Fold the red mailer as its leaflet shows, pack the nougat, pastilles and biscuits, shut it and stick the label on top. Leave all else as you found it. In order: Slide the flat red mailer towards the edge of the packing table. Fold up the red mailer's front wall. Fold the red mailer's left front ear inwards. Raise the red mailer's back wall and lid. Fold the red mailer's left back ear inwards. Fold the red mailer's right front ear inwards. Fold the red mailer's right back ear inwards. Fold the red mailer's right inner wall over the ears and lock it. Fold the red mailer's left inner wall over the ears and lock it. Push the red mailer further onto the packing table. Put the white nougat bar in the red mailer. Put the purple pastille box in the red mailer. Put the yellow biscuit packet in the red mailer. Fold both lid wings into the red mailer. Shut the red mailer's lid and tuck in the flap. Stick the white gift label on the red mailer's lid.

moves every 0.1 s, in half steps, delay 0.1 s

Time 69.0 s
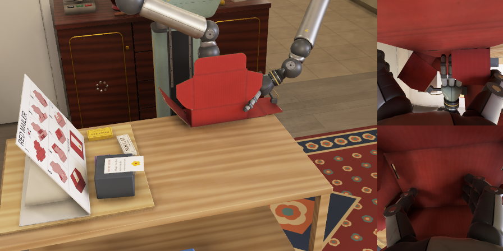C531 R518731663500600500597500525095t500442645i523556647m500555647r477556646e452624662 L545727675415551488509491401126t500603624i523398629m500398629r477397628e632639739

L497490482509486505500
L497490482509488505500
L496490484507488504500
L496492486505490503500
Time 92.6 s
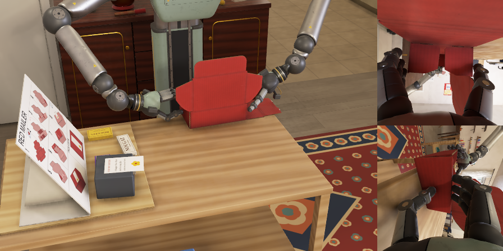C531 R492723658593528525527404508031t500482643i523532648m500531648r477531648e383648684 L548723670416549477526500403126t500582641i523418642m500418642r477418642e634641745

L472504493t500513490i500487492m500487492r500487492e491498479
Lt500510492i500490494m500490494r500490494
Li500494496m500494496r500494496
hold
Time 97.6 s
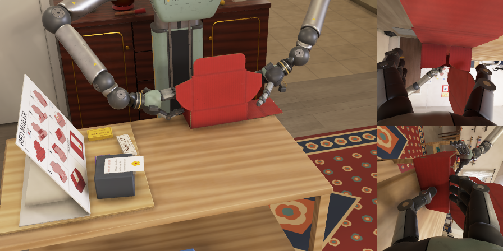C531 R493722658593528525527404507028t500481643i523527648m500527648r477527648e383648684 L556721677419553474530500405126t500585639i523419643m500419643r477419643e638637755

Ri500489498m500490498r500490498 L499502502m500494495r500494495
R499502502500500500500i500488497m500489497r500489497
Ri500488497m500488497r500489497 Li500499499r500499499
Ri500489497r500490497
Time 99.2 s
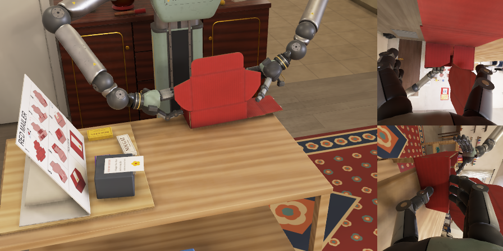C531 R492722657593528525527404508031t500477645i523526647m500525647r477525647e383648685 L555716680423557473532499405126t500583641i523416641m500415641r477416641e639634759

Ri500482495m500484495r500485495 L484468491507504483500t500492503i500512504m500512504r500512504
Rm500483495 L479470488506504482500i500511502m500510502r500511502
Ri500481494r500485495 L474474485507506481500i500510501m500509501r500510501
Rm500483495r500485495 L471478483507506481500t500496500i500509500m500509500r500509500
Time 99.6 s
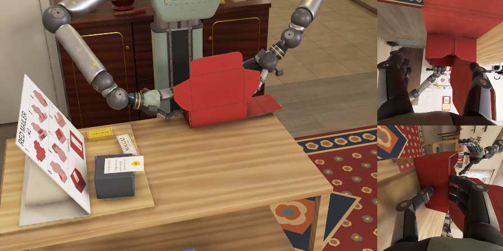C531 R492722657593528525527404508030t500477645i523525647m500524647r477524647e383648685 L552709678430567478530500404125t500573645i523431647m500430646r477431647e638629755

Ri500481495m500483495r500485496 L471478483506506482500t500494500i500510500m500510500r500510500
Ri500481495m500483495r500484496 L481486489503504488500t500491500i500510500m500510500r500510500
Ri500480494m500482495 Lt500490500i500510500m500511500r500510500
Lt500490500i500510500m500511500r500511500
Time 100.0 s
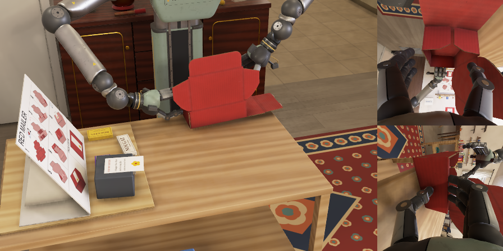C531 R492722657593528525526404508029t500477645i523524647m500523647r477523646e383648685 L547705675438576483526500403107t500567646i523443647m500442647r477443647e635624745

Ri500480494 Lt500491500i500510500m500511500r500511500
Lt500491499i500511500m500511500r500511500
Rm500483495 Lt500491499i500511500m500512500r500511500
Ri500480494 L497502498t500490500i500511500m500512500r500511500
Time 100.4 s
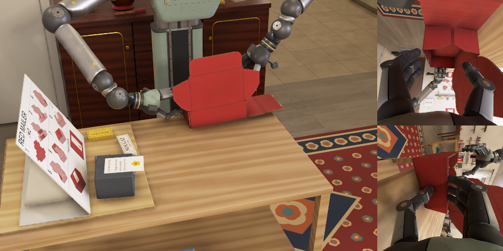C531 R492721657593528525526404508027t500477645i523523647m500522647r477522646e383648685 L547705675438577483526500403082t500556646i523455647m500455647r477456647e635624744

Lt500490500i500511500m500512500r500512500
Lt500489500i500511500m500512500r500512500
L498502499t500490500i500512500m500512500r500512500
Lt500490500i500506500m500505500r500506500
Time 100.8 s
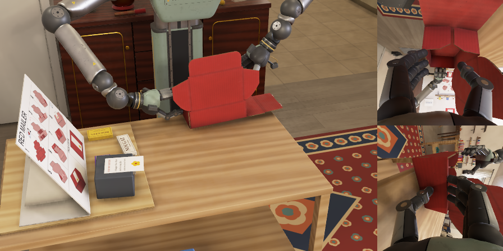C531 R492721657593528525526404508027t500477645i523522647m500522647r477521646e383648685 L547705675438577483526500403057t500545645i523469647m500470647r477470647e635624744

Lt500490500i500506500m500505500r500505500
Lt500489500
Lt500488500
Lt500497499i500503499m500502499r500502499
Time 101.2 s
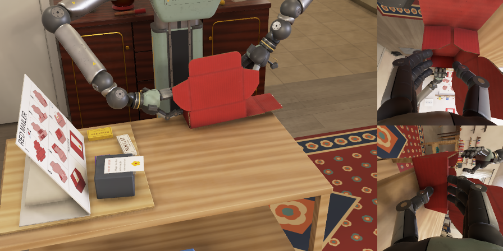C531 R492721657593528525526404508027t500477645i523522647m500522647r477521646e383648685 L546705675438577483526500403039t500534645i523477647m500477647r477477647e635624744

Lt500490497i500506498m500506498r500506498
R494526506i500480493 L506506506506494506500t500497500i500500499m500501500r500501500
R494522506 L521516524519476518500t500497499i500501500r500501500e515512541
R494516506 L537528540531462530500t500492498i500503499m500503499r500503499
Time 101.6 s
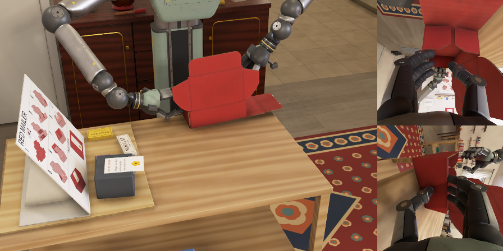C531 R492721657593528525526404508027t500477645i523522647m500522647r477521646e383647685 L547705675437576483527502404026t500525644i523481646m500481646r477481646e635625745

R494512506r500487496 L545532549535456535500t500499500i500498500m500498500r500498500
R497510505i500482494 L549536552537456536500t500500501i500497501
R497508505i500484495m500488496r500491497 L547536551537456536500i500497501m500497501
R495506504i500487496r500494498 L547536551538456534500
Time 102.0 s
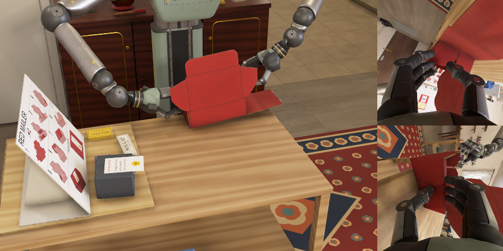C531 R492720658593528525527404508022t500477645i523516645m500516645r477516645e382646685 L556711685426564480551534421025t500522644i523480646m500480646r477480646e640631762

Ri500489496m500493497r500496499 L548536553538456534500
Ri500491497m500495498r500498499 L548536556537454536500
Ri500493498m500497499r500499500 L547538558537454536500
Rt500501500i500495498m500498499r500501500 L541532549531462530500
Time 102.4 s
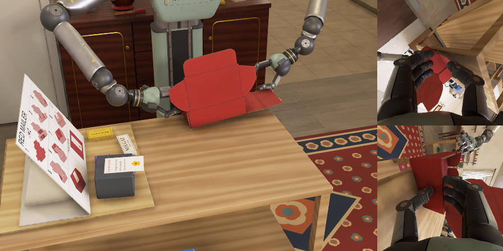C531 R492719657592529525528404508020t500476645i523514645m500514645r477514645e381646685 L566718696419550469559568456027t500523645i523479646m500478646r477479646e641635780

Ri500496499m500499500r500502501 L523520527518478517500
Ri500497499m500501500r500503501 L504508509
Ri500498499m500501500r500503501
Ri500498499m500501500r500503501
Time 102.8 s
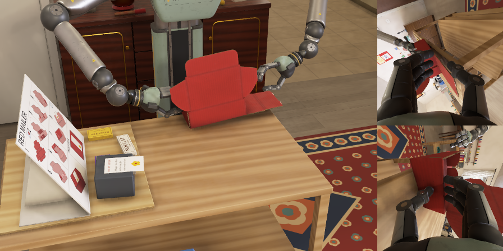C531 R492720658592530525529404508021t500477645i523516646m500516645r477517646e381646685 L572722703419544462554581477027t500523645i523479646m500478646r477479646e640636787

Ri500498499m500501500r500503500
Rr500503500
Ri500498499m500501500 L499500502
hold
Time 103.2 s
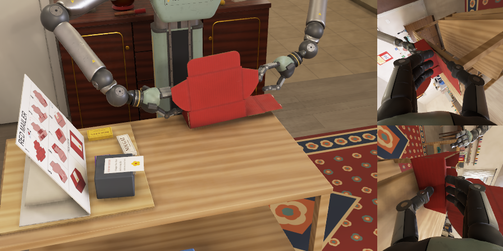C531 R491720658592530525529405507024t500477645i523519646m500519646r477521646e381646685 L572722702419544462554581477027t500523645i523479646m500478646r477479646e640636787

Ri500498499
Rm500500501
Rm500500501 L499502502
Ri500498499
R496490502497500501500i500498500m500501500 L497528505500498500500
R493472500495498501500 L496562507500496500500
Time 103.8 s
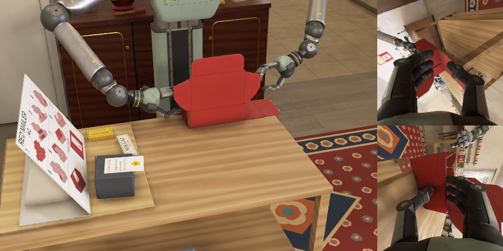C531 R491721658592530525529405508026t500477645i523520646m500521647r477522646e381646685 L572722703419544462554581477027t500523645i523479646m500478646r477479646e640636787

R496464500482492508500i500501500 L499564495500496500500
R502466501466486515500i500502501 L502544473
R504470500457480519500 L505524456
R505472503453478521500 L505510447
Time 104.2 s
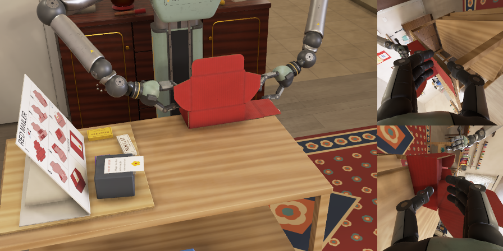C531 R490714658589539525534409523027t500477645i523520646m500522647r477522646e379639686 L572733700419544460555581478027t500523645i523479646m500478646r477479646e640640779

R505472503452478523500i500501500e508440491 L504502461
R504472505452478523500e511438490
R513478505453470521500e526446478 L500500500
R526492506456460523500
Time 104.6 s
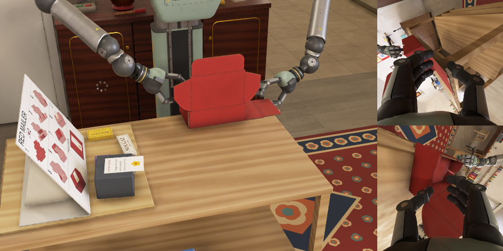C531 R491708658577561520540430559027t500477645i523521647m500522647r477522646e380627684 L573734692419544460555581478027t500523645i523479646m500478646r477479646e640642773

R537500503460452525500
R537502503461450523500
R536500505461452523500
R535498507461452523500
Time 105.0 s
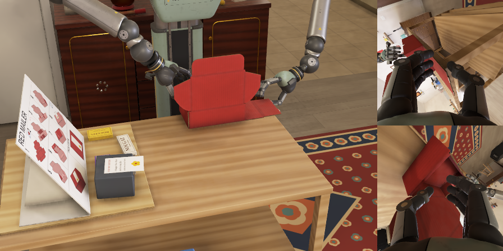C531 R497708658558579521524459588027t500477645i523521647m500522647r477522646e393617675 L573734692420544460555581478027t500523645i523479646m500478646r477479646e640642773

R533500507461454523500
R533504507463456525500e604440477
R534518508467460532500
R536534509471466541500
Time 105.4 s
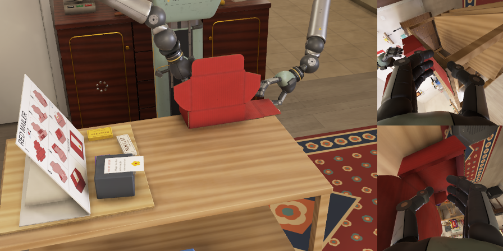C531 R504708659536592513494488599027t500477645i523521647m500522647r477522646e414605668 L573734692420544460555581478027t500523645i523479646m500478646r477479646e640642773

R533558510479476543500
R527578509486486540500
R517584507492494525500
R505574503497498510500
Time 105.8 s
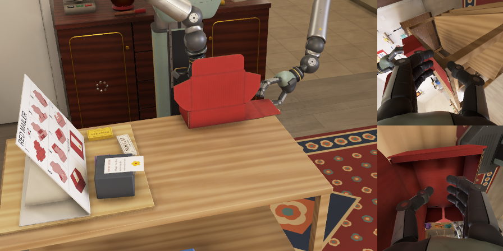C531 R511719660504600501476500597027t500477645i523521647m500522647r477522646e447602665 L573734692420544460555581478027t500523645i523479646m500478646r477479646e640642773

R496558502
R497538501e502538492
R497522501e492526493
Rt500499500e498518496
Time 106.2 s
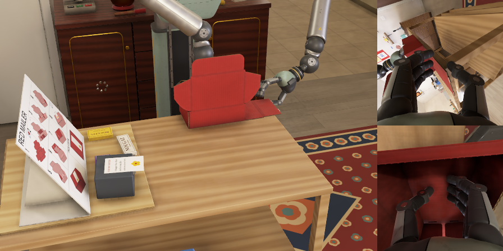C531 R512731661500600500475500597027t500477645i523522646m500522646r477522646e454611664 L573734692420544460555581478027t500523645i523479646m500478646r477479646e640642773

hold
Rm500499501
Rr500500501
hold
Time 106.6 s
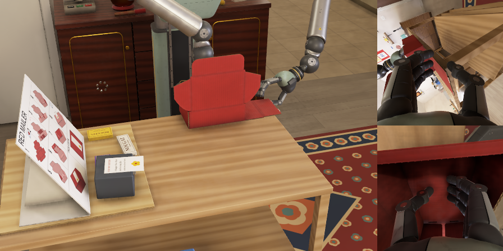C531 R512731661499600500475500597027t500477644i523521646m500522646r477522646e453613663 L573734693420544460555581478027t500523645i523479646m500478646r477479646e640642773

R499518502t500499501i500500501 L497496501
R499520502 L497480501498502499500
L497462498495506497500
L494452499489508498500
L488444497484512500500
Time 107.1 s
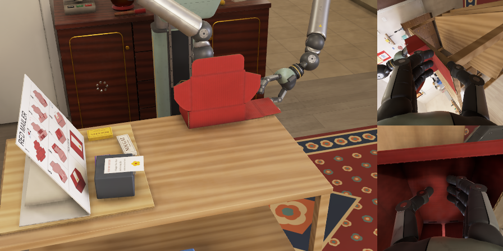C531 R512731661500600500475500597027t500477645i523521646m500522646r477521646e453613663 L572730693419544461555580476027t500523645i523479646m500478646r477479646e640640775

L482436499476514502500
L476434498472516504500t500499500
Rt500499501 L466438494475514506500
Ri500501501 L455442490481512510500
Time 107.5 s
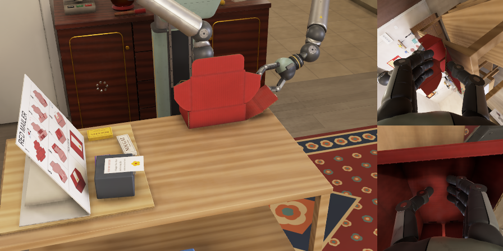C531 R512731661499600500475500597027t500477645i523521646m500522646r477521646e453613663 L569716692415537462551575458028t500524645i523479646m500478646r477479646e641637779

L451448488484512512500
L447454483485512514500
L447466480491508516500t500498499
L446476478498506515500
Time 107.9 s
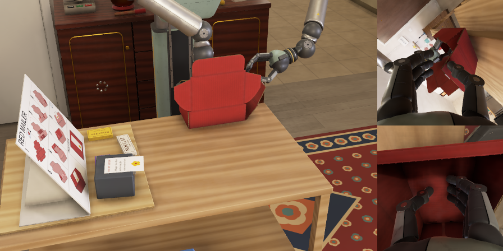C531 R512731661499600500475500597027t500477645i523521646m500522646r477521646e453613663 L559704690409524466540572444028t500524645i523479646m500478646r477479646e641638777

L444482477502504517500e496512451
L445488475510504519500t500499500
L451494474524502519500
L458502473538498518500
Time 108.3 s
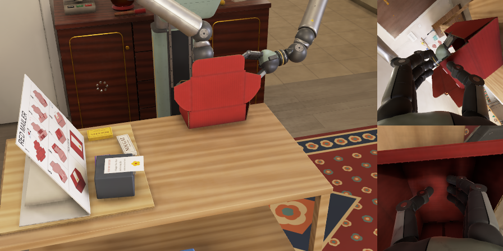C531 R512731661499600500475500597027t500477645i523521646m500522646r477521646e453613663 L547699685405513470528578444026t500522644i523479646m500478646r477479646e640641766

L467506474547496516500
Ri500501501 L477510475550496510500t500500501
R499522502 L489514475553496505500t500501501
Rt500498501i500501501r500501501 L501520478551496500500
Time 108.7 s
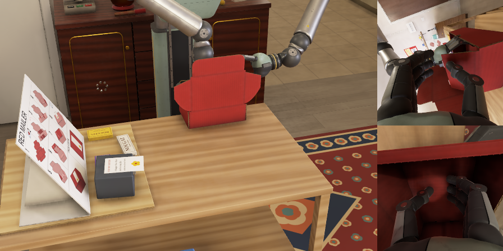C531 R512731661499600500475500597027t500477645i523521646m500522646r477521646e453613663 L540700680405512472520594473025t500521644i523479646m500478646r477479646e638645759

Ri500501502m500499501 L514528480543496493500t500504501
L523534484532496489500
L524538486518498485500t500506501
L520542486509500480500t500506502e498484480
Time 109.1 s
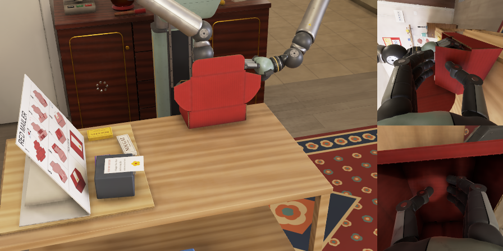C531 R512731661499600500475500597027t500477645i523521647m500521647r477521647e454613663 L543705676406524475523597505023t500519644i523479646m500478646r477479646e637644756

L510542487507500476500t500508502
Ri500502501m500500501 L503542488507500472500t500510503
L492540486509502461500t500513504
Ri500503501 L488540484512500451500t500519506
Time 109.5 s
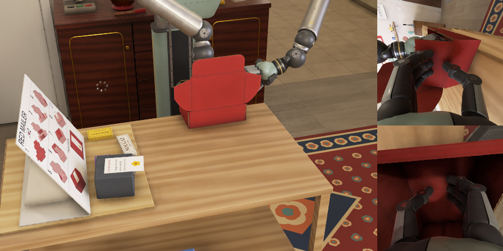C531 R512731661499600500475500597027t500477645i523521647m500521647r477521647e454613663 L547712673411540477539592511016t500512640i523478647m500478646r477479646e637641751

R499522502499500497500 L481536484514500448500t500521507
Rr500502501 L481538484514500452500t500527509i500502500e474466429
R500522500t500499501m500501501 L485534486508500470500t500532512m500502500
Rr500503501 Lt500536513
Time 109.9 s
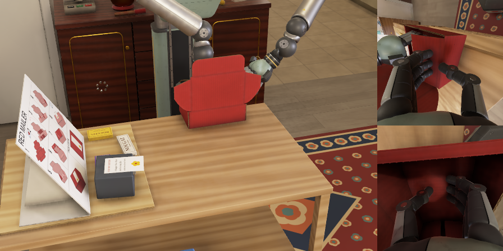C531 R512731661499600499475501597027t500476645i523520646m500520647r477520646e454613663 L546716672430569482567572518011t500505636i523477647m500477647r477478646e634633742

Ri500504502 Lt500541513i500503500m500502500
Rm500502501r500503501 Lt500545513m500502500
Ri500505501 Lt500546512
Rr500504501 Lt500548511
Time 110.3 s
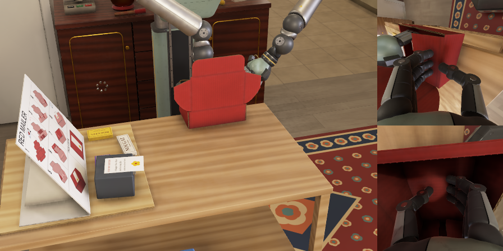C531 R512731661499600499475501597026t500476645i523520647m500521647r477520647e453613663 L546715671433573483570569519010t500506636i523478647m500478647r477478646e633631740

Lt500549510i500502499
Rt500499500m500502501 L490536494502500497500t500550510
Ri500505502 L491530495505500484500t500550510
L493524496508500470500t500550509i500499500
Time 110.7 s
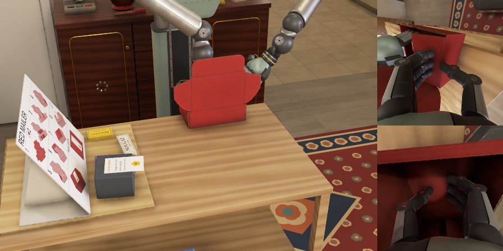C531 R512731661500600499475501597027t500477645i523521646m500521646r477521646e453613663 L546715671434573483571568519011t500509637i523480646m500480646r477478646e633631740

L496520495511500465500m500499500
Rr500504501 L501518498511500465500m500498501
L507516500510500462500m500496501
Rt500499500i500505502 L505516499510502467500t500541506i500498501e455460442
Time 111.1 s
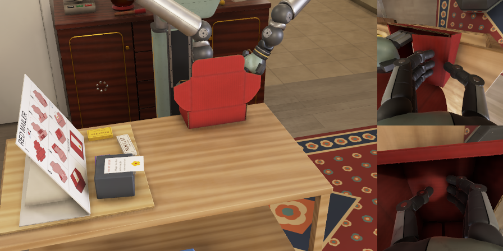C531 R512731661500600499475500597027t500477645i523521646m500521646r477521646e454613663 L545713671452587488584550522019t500518640i523480646m500482646r477478646e628624731

L499520497507502481500t500509504i500500501m500500501r500501500e468476460
Ri500505502 Lt500476496i500504499m500504499r500505499e491498488
Rr500504502 L497512501495500513500t500456490i500510497m500510497r500510497
Rr500503502 L495516501492502530500t500450482i500515494m500516494r500514495
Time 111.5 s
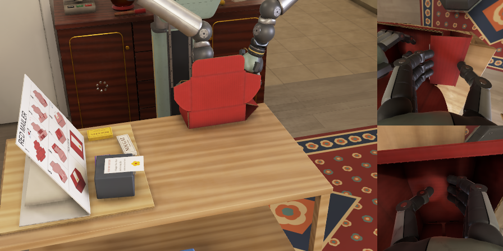C531 R512731660499600500475500597027t500478644i523522646m500522646r477522646e454613663 L548714671467594492591534524046t500543647i523480646m500480646r477480646e622618723

L488524500489502538500t500460485
Rt500499501 L494524499489502538500t500485495i500504499m500505499r500504499
L499516502490500538500t500501502i500497502m500498501r500499501
L499516502490500533500t500521509i500484506m500489504r500486505
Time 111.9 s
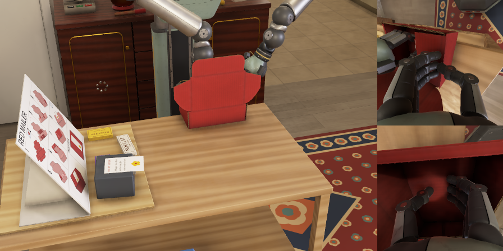C531 R512731660500600500475499597027t500477645i523522646m500522646r477522647e453613663 L546715671447584487581555521000t500502635i523493641m500490643r477491642e630626734

Rt500498501 L499520502494500522500t500524510i500481506r500483506e512524523
L497522501t500529511i500483504m500492502r500486504e501508503
L496528500t500533512i500495501r500496501
L496530500t500538513i500502499r500502499
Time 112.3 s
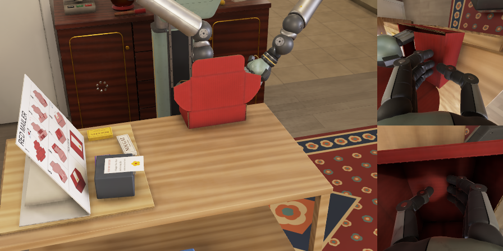C531 R512731661500600500475500597027t500477645i523522646m500522647r477521647e453613663 L546716671434573483571568519004t500502635i523476648m500480646r477476648e633631740

L497530501t500542513i500504499
L497530501t500547513i500503499
Rm500501502 L497532501501500498500t500551513i500502500
Lt500554512
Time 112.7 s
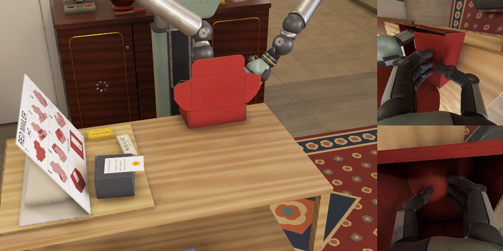C531 R512731661500600500475500597027t500477645i523521646m500521646r477521647e453613663 L546716671433573483570569518007t500503635i523477647m500479646r477478647e633631740

L500530500502500501500t500555511i500501500
L503514502500500512500
Ri500506502r500505501 L511496504497500521500
Rm500502501 L519492507493500528500
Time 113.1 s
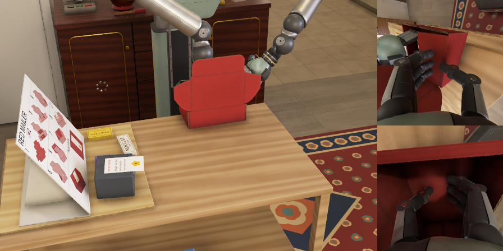C531 R512731661500600500475500597027t500477645i523521646m500521647r477521647e453613663 L546714671430570482567572517014t500510638i523478647m500479646r477478647e634632741

L525498508492500534500
L533516510492500537500t500536503
L537534512491500536500t500529502
L531548511491500532500t500524501
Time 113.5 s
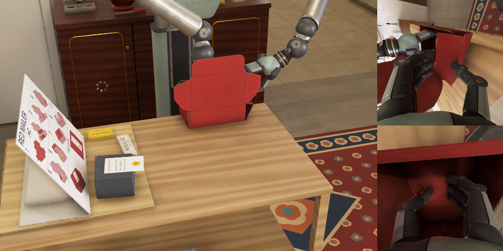C531 R512731660499600500475500597027t500477645i523522647m500522647r477522647e453613663 L552709672416550479549586513035t500532645i523478647m500479646r477478647e637636752

L517552507493500524500t500521502
Rt500498500 L490544501495500516500t500517502
L463528497t500510501
Rt500498500 L447506492498502503500t500496501
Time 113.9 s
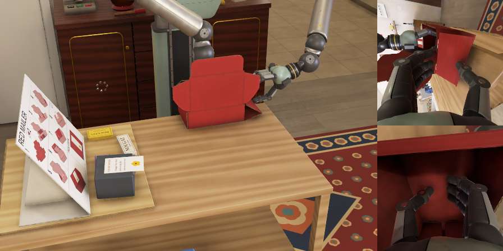C531 R512731660499600500475500597026t500477645i523522647m500521647r477523647e453613663 L559717673410536476535593510051t500547647i523478647m500479646r477478647e637643755

Rr500502501 L453496493500502496500t500490500e494492478
L460496493502502485500t500487500
Ri500504503 L471498495505500475500t500485499
L479504497507500467500t500486498
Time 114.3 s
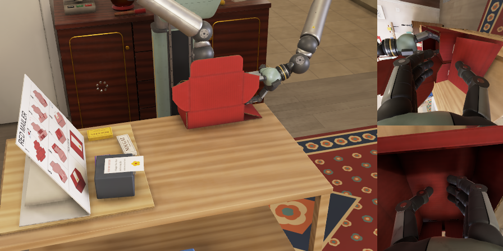C531 R512731660500600500475500597027t500476645i523522646m500521646r477523647e453613663 L549717671411541478539591510044t500540648i523478647m500479646r477478647e636642749

L483508497511500460500t500487498
Rt500499501r500502502 L486512496511500458500t500490498
Rm500504502 L489512496510500459500t500492498
Rr500502501 L494510499506500474500
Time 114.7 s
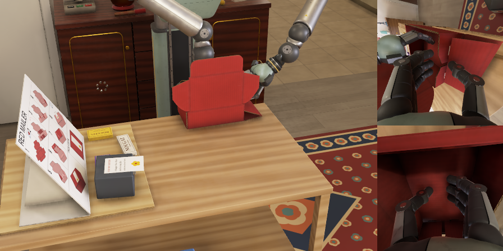C531 R512731661499600500475500597027t500476645i523522647m500520647r477522647e454613663 L546718671426565481563576517028t500524646i523478647m500479646r477478647e634635743

Rm500504501 Lt500497499
Ri500504502 Lt500499499
Rr500501501 Lt500501500
Rm500505501
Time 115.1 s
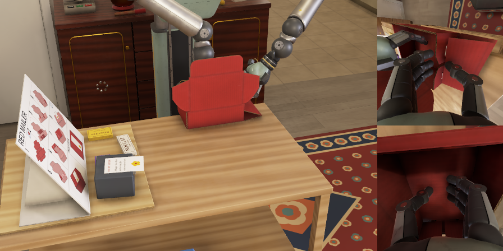C531 R512731660499600500475500597026t500476645i523522647m500521647r477522647e454612663 L546719671434573483571568519023t500519644i523478647m500479646r477478647e633633739

Rt500500501 Lt500503501
L497504498t500504501
Lt500504501
Lt500505501
Rt500499500
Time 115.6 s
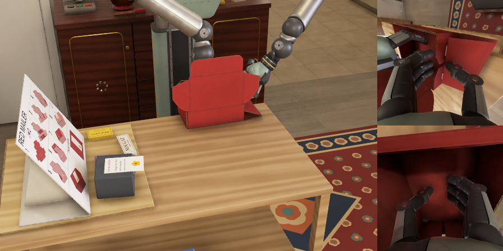C531 R512731660500600500475500597028t500477645i523522647m500522647r477522647e454612663 L546719671434573483571568518024t500520644i523478647m500479646r477478647e633633739

Rt500500499 L498504499t500505501
Rr500500501
Lt500504501
Rr500500501
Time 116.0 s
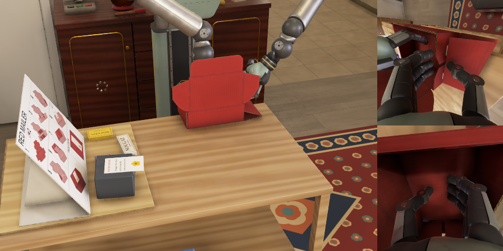C531 R512731660500600500475500597027t500477645i523522647m500522647r477522647e454612663 L546719671434573483571568518026t500523644i523478647m500479646r477478647e633633739

Rr500500501 L508494502498500511500t500503501
Ri500504501r500500501 L528480507494500526500
Rr500500501 L547472511491500536500t500502501e526506563
Rm500503501r500499500 L555474513491500536500t500501501
